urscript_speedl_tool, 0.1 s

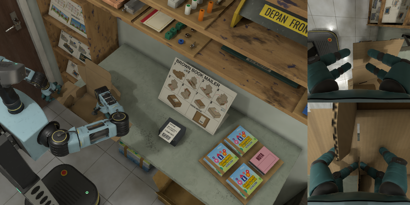R -237 1525 974, -2 100 -3, -80 0 60, 91, tips 20 -53 131, 19 55 132, -19 7 126, -19 -7 125. L -566 1525 1119, 15 97 21, 58 -26 77, 33, tips 19 25 112, 19 -24 113, -19 -25 113, -19 23 112. Base. Camera 1541, 3 82 58, 100 -4 0

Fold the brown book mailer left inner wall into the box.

speedl(in_tool([0.000, 0.000, 0.000, 0.00, 0.00, 0.00]), a=5) # right
rq_move(80) # right
set_thumb([0.000, 0.000, 0.000]) # right
set_index([0.000, 0.000, 0.000]) # right
set_middle([0.000, 0.000, 0.000]) # right
set_ring([0.000, 0.000, 0.000]) # right
speedl(in_tool([0.000, 0.000, 0.000, 0.00, 0.00, 0.00]), a=5) # left
rq_move(167) # left
set_thumb([0.000, 0.029, 0.001]) # left
set_index([0.000, -0.033, -0.008]) # left
set_middle([0.000, -0.023, -0.008]) # left
set_ring([0.000, 0.039, 0.000]) # left
set_base([0.000, 0.000, 0.00])
